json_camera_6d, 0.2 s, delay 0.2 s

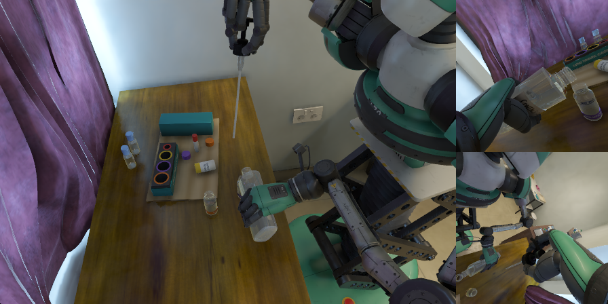R 26 -187 544, -5 86 50, 68 40 -61, 23, tips 15 26 124, 24 63 126, 6 63 126, -10 43 56, -22 42 51. L 46 153 794, -45 63 64, 87 13 48, 11, tips 16 -23 123, 29 -54 126, 6 -43 124, -12 -48 122, -27 -63 109. Base. Camera 1508, -6 -70 -72
{"right": {"position": [0.026, -0.187, 0.544], "rotation": [0.728, -0.310, 0.611, 0.684, 0.395, -0.614], "gripper": 0.023, "thumb": [0.015, 0.026, 0.124], "index": [0.024, 0.063, 0.126], "middle": [0.006, 0.063, 0.126], "ring": [-0.010, 0.043, 0.056], "little": [-0.022, 0.042, 0.051]}, "left": {"position": [0.046, 0.153, 0.794], "rotation": [-0.217, -0.768, 0.603, 0.869, 0.130, 0.478], "gripper": 0.011, "thumb": [0.016, -0.023, 0.123], "index": [0.029, -0.054, 0.126], "middle": [0.006, -0.043, 0.124], "ring": [-0.012, -0.048, 0.122], "little": [-0.027, -0.063, 0.109]}, "base": [0.000, 0.000, 0.000]}

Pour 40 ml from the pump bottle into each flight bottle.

{"right": {"position": [0.027, -0.187, 0.544], "rotation": [0.728, -0.310, 0.612, 0.684, 0.396, -0.613], "gripper": 0.008, "thumb": [0.017, 0.051, 0.115], "index": [0.021, 0.050, 0.121], "middle": [0.005, 0.051, 0.121], "ring": [-0.010, 0.043, 0.055], "little": [-0.021, 0.042, 0.051]}, "left": {"position": [0.046, 0.163, 0.792], "rotation": [-0.283, -0.690, 0.666, 0.847, 0.147, 0.511], "gripper": 0.000, "thumb": [0.018, -0.050, 0.116], "index": [0.019, -0.035, 0.119], "middle": [0.005, -0.039, 0.121], "ring": [-0.011, -0.044, 0.120], "little": [-0.027, -0.063, 0.108]}, "base": [0.000, 0.000, 0.000]}
